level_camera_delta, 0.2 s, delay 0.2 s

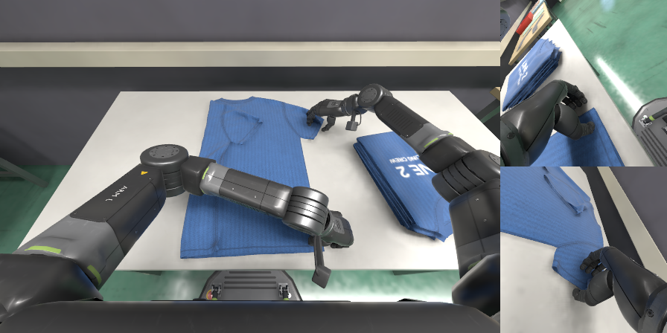R 266 515 543, 0 98 21, -85 -11 52, 42, tips 15 18 125, 21 75 125, 4 75 126, -13 75 121, -28 78 109. L 194 518 103, -5 100 0, -100 -5 1, 41, tips 15 -19 124, 21 -74 125, 4 -75 125, -12 -75 121, -28 -77 109. Base. Head 0 52. Camera 534, 0 83 56, 100 0 0

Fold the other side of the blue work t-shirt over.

R500503501500500500490t500506500i500495500m500495500r500495500l500495500 L499502500500500500491t500495500i500504500m500505500r500505500l500505500 B500500500 E500500
